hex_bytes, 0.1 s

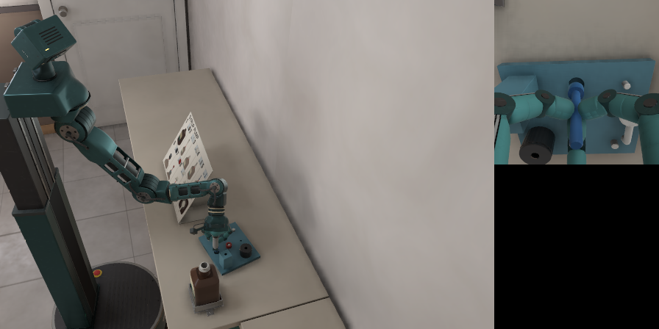R -71 1312 1044, 0 100 0, 2 0 100, 5, tips 0 -12 136, 9 5 136, -9 5 136. Base. Camera 1377, 2 66 75, 100 -3 0

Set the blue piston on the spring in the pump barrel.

7FC7FF6D98007FD722FFF800800800800800800800800800800800800
